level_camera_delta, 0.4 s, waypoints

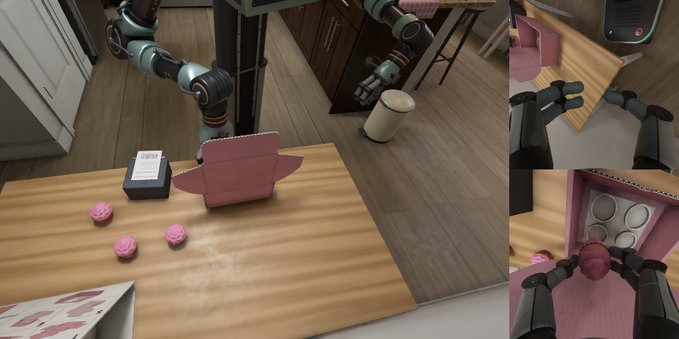R -64 576 431, 3 99 -15, 87 5 50, 40, tips 0 -29 145, 12 28 146, -12 28 146. L 392 530 676, -48 82 -32, 68 58 46, 26, tips 0 22 129, 12 -21 130, -12 -21 130. Base. Camera 1506, 5 81 59, 100 -6 0

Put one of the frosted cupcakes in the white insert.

R580519514498461485485t500508498i500493498m500493498 L500500500500500500501t500501500i500500500m500500500 B500500500
